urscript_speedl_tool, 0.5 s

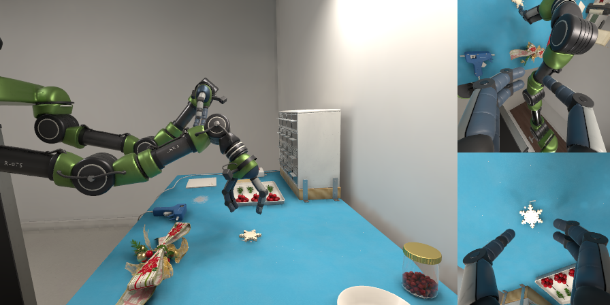R 34 274 673, 3 100 -2, -86 4 50, 62, tips 0 -40 146, 12 39 146, -12 39 146. L -101 26 836, -12 72 -69, 13 -67 -73, 29, tips 0 24 146, 12 -22 147, -12 -22 147. Camera 364, -1 17 99, 100 6 0

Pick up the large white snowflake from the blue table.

speedl(in_tool([0.000, 0.000, 0.019, 0.00, 0.00, 0.00]), a=5) # right
rq_move(132) # right
set_thumb([0.000, 0.000, 0.000]) # right
set_index([0.000, 0.000, 0.000]) # right
set_middle([0.000, 0.000, 0.000]) # right
speedl(in_tool([0.004, -0.013, 0.013, 0.00, 0.00, 0.00]), a=5) # left
rq_move(196) # left
set_thumb([0.000, 0.000, 0.000]) # left
set_index([0.000, 0.000, 0.000]) # left
set_middle([0.000, 0.000, 0.000]) # left
